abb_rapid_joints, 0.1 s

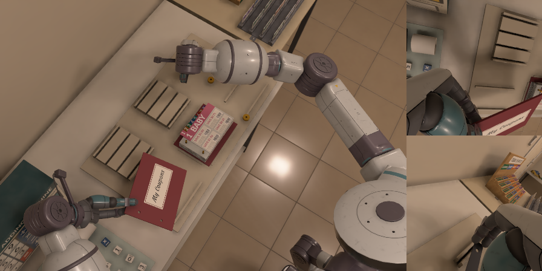R joints 122 28 -74 77 45 -111 97, 928 -200 87, 0 -1 -100, 49 -87 1, 83, tips 21 7 153, 30 108 155, 6 112 154. L joints 119 58 -62 81 126 -112 87, 695 319 216, -57 -79 -24, -23 -12 97, 0, tips 20 -49 153, 29 -68 154, 6 -67 155. Torso joints 281. Base. Camera 413 494 1386, 20 -37 -91, -76 -64 9
T_ROB_R: MoveAbsJ [121.8,28.0,-74.0,77.5,44.8,-111.5,97.0], vmax, fine, tool0;
T_ROB_R: g_MoveTo 82.8;
T_ROB_R: Set_thumb [21.0,7.0,153.4];
T_ROB_R: Set_index [30.5,108.0,155.1];
T_ROB_R: Set_middle [5.9,112.4,154.5];
T_ROB_L: MoveAbsJ [119.5,58.4,-62.1,80.9,125.5,-112.0,86.8], vmax, fine, tool0;
T_ROB_L: g_MoveTo 0.0;
T_ROB_L: Set_thumb [20.2,-48.7,153.1];
T_ROB_L: Set_index [28.5,-67.9,154.0];
T_ROB_L: Set_middle [5.6,-67.3,154.6];
Set_torso [280.8];
Set_base [0.0,0.0,0.0];

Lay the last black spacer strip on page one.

T_ROB_R: MoveAbsJ [124.0,31.0,-77.9,86.0,50.1,-108.0,95.9], vmax, fine, tool0;
T_ROB_R: g_MoveTo 67.9;
T_ROB_R: Set_thumb [22.5,32.3,152.0];
T_ROB_R: Set_index [29.8,92.2,154.6];
T_ROB_R: Set_middle [5.9,103.3,154.0];
T_ROB_L: MoveAbsJ [119.5,58.4,-62.1,80.8,125.6,-112.0,86.8], vmax, fine, tool0;
T_ROB_L: Set_thumb [18.7,-70.7,144.1];
T_ROB_L: Set_index [28.8,-53.0,148.2];
T_ROB_L: Set_middle [5.9,-60.1,150.8];
Set_base [0.2,-0.1,0.0];
